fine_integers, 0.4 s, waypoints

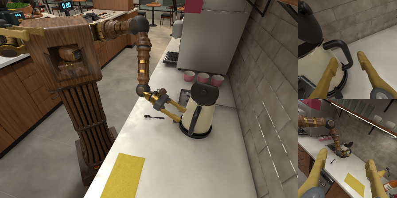R 388 -66 512, 31 93 -19, 94 -28 17, 100. L 668 383 174, 83 48 -28, 51 -86 0, 53. Camera 1018 23 659, -67 38 -64, 48 88 1
38828,-6609,51182,-15329,-13199,-14355,10000,66798,38297,17371,-22122,-6004,-16549,5274

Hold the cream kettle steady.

38826,-6610,51177,-15332,-13198,-14356,10000,68205,39330,16866,-22083,-6094,-16507,5274
